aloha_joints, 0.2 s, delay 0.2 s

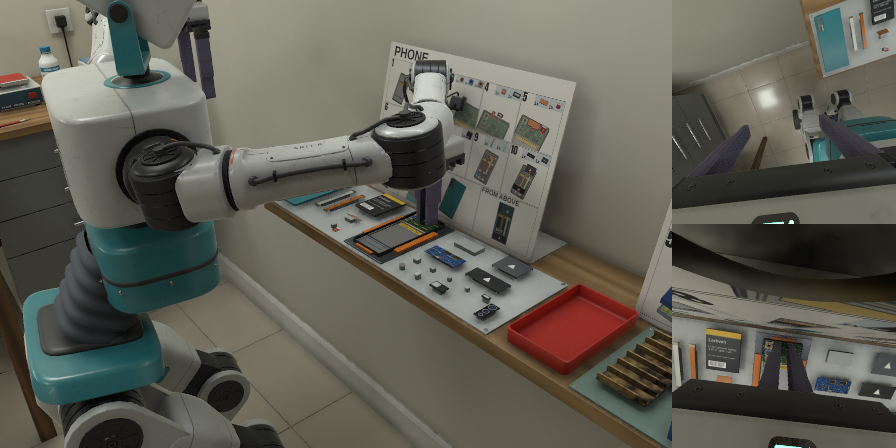R joints 98 30 -93 85 -83 91 -135, 517 -147 22, 1 0 -100, 17 -99 0, 12. L joints 150 69 -97 127 -41 114 -113, 234 281 218, 0 0 -100, 0 -100 0, 128. Torso joints 211. Base. Camera -87 -1009 569, 38 79 -47, 89 -45 -4
[2.609, 1.205, -1.699, 2.213, -0.724, 1.984, -1.970, 1.00, 1.714, 0.529, -1.632, 1.479, -1.453, 1.586, -2.364, 0.09, 0.211, 0.000, 0.000, 0.000]

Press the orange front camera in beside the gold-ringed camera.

[2.611, 1.204, -1.698, 2.212, -0.722, 1.986, -1.969, 1.00, 1.734, 0.536, -1.623, 1.476, -1.435, 1.618, -2.373, 0.23, 0.211, 0.000, 0.000, 0.000]
